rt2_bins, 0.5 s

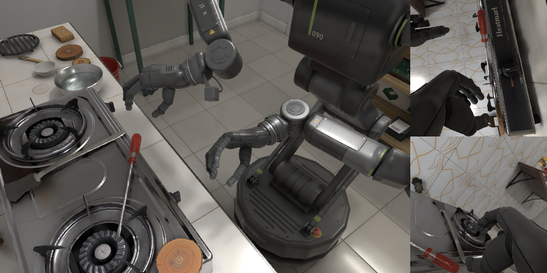R 590 -150 204, 39 -31 -87, 68 -55 50, 48, tips 15 15 124, 24 78 125, 6 78 125, -10 40 66, -22 39 60. L 536 71 115, 83 39 -41, -51 83 -24, 26, tips 15 -27 124, 21 -67 126, 4 -67 125, -12 -68 122, -28 -70 109. Base. Camera 837 375 683, -45 -54 -72, -77 64 -1

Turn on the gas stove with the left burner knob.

0 129 128 113 127 127 128 128 128 128 128 128 128 128 128 128 128 128 128 128 128 128 128 128 91 88 178 93 85 187 128 128 128 128 128 128 128 128 128 128 128 128 128 128 128 128 128 128
